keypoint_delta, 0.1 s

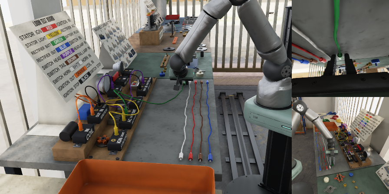R 164 511 1392, 20 67 71, -96 0 27, 20. Base. Camera 527, -2 39 92, 100 5 0

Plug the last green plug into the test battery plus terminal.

R500500500481500505519500494 B500500500
